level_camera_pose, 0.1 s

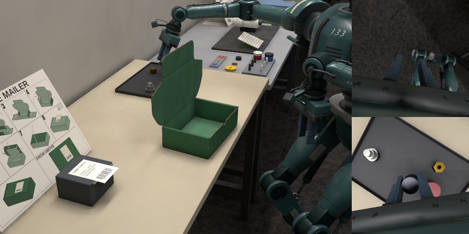R -66 655 1812, -37 92 -15, -38 0 93, 29. L 360 609 1051, -1 100 -1, -27 0 96, 34. Base. Camera 752, 0 46 89, 100 1 0
R483664703463592485462500593029 L590652513499600499473500596034 B500500500

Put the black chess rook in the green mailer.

R486649700463592486464500593009
